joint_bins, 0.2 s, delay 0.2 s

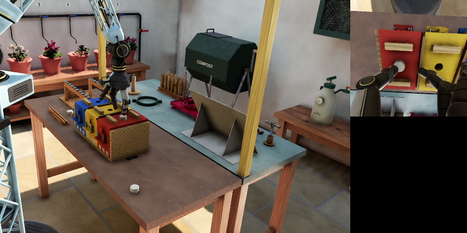R joints 46 34 0 124 -2 22 -97, 425 -384 218, -1 -1 -100, 61 79 -2, 50, tips 0 -39 178, 30 125 157, 0 34 178, -30 124 157. Torso joints 617. Base. Camera -967 -969 832, 90 20 -40, 25 -97 7

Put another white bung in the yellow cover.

148 127 130 130 125 127 112 82 128 128 128 128 128 128 128 128 128 128 128 128 128 128 128 128
